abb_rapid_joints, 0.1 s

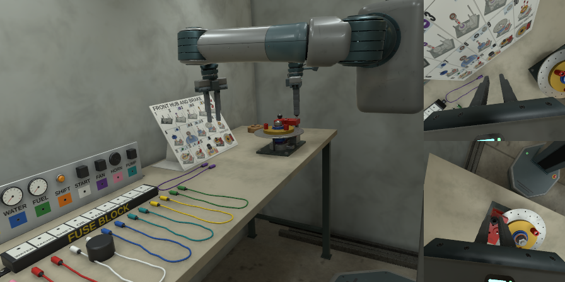R joints 98 47 -102 123 -89 82 -130, 504 -220 155, 0 0 -100, -43 90 0, 22. L joints 96 29 -96 86 -85 87 -143, 677 159 184, 0 0 -100, -33 -94 0, 30. Torso joints 709. Base. Camera -202 1033 394, 70 -67 -24, -71 -70 -9
T_ROB_R: MoveAbsJ [98.1,47.4,-101.8,123.1,-88.9,82.1,-130.4], vmax, fine, tool0;
T_ROB_R: g_MoveTo 22.3;
T_ROB_L: MoveAbsJ [95.6,29.3,-95.9,85.9,-85.1,87.1,-142.8], vmax, fine, tool0;
T_ROB_L: g_MoveTo 29.9;
Set_torso [708.7];
Set_base [0.0,0.0,0.0];

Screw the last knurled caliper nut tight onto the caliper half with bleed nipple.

T_ROB_R: MoveAbsJ [96.8,47.4,-102.3,123.2,-90.5,81.4,-130.1], vmax, fine, tool0;
T_ROB_R: g_MoveTo 0.1;
Set_base [0.2,-0.1,0.0];
